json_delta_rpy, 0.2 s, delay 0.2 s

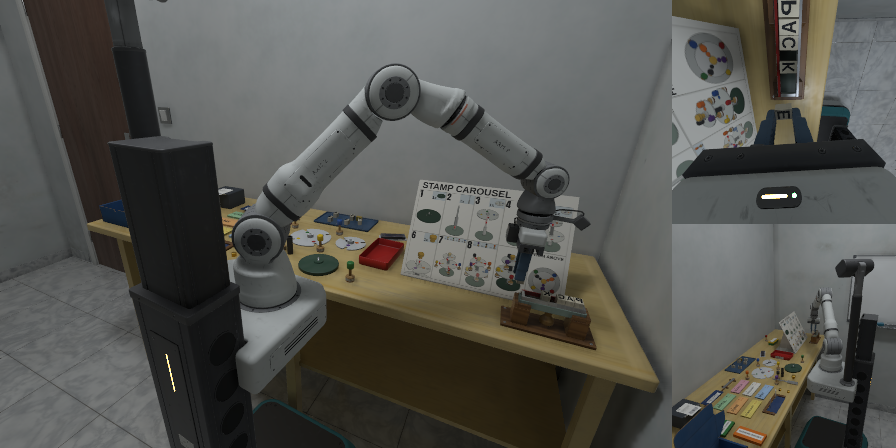R 352 -525 127, 0 2 -100, -99 -14 0, 23. Base. Camera -461 -494 518, 81 46 -37, 50 -86 1

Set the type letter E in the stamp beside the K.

{"arm": {"position": {"x": -1.8, "y": -7.5, "z": -0.9}, "rotation": {"roll": 0.2, "pitch": 0.3, "yaw": -0.7}, "grip": 0.00}}
